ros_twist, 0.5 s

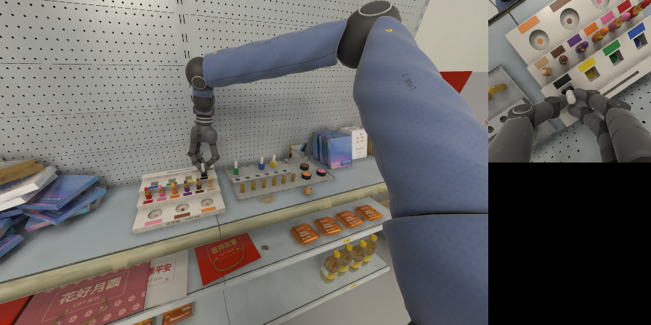R 779 -60 113, 3 11 -99, 60 80 10, 2, tips 0 -14 176, 15 15 178, -15 7 176. Base. Head -18 28. Camera 143 -32 450, 84 -27 -47, -31 -95 0

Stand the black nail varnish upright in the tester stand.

twist: {linear: {x: -0.001, y: -0.001, z: 0.024}, angular: {x: -0.01, y: 0.00, z: 0.00}}
gripper: {position: 0.014}
thumb: {thumb_x: 0.000, thumb_y: -0.025, thumb_z: 0.004}
index: {index_x: 0.000, index_y: 0.030, index_z: 0.006}
middle: {middle_x: 0.000, middle_y: 0.016, middle_z: 0.002}
cmd_vel: {linear: {x: 0.000, y: 0.000}, angular: {z: 0.000}}
head: {pan: 0.00, tilt: 0.00}
